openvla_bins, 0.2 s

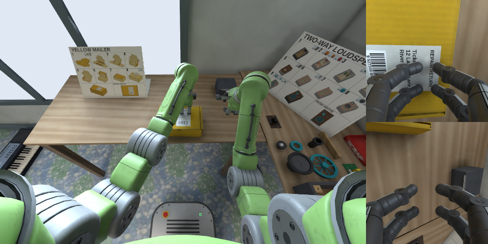R 220 -84 684, 1 8 100, 2 -100 8, 24, tips 18 -20 147, 18 20 147, -18 20 147, -18 -20 147. L 13 -65 773, 0 47 88, 2 -88 47, 12, tips 18 14 147, 18 -14 146, -18 -13 146, -18 14 147. Base. Head 0 55. Camera 690, 0 -57 -82

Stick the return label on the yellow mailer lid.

128 128 129 128 128 128 48 128 128 128 128 128 128 128 128 128 128 128 128 126 123 119 128 128 128 27 128 128 128 128 128 128 128 128 128 128 128 128 128 128 128 128 128
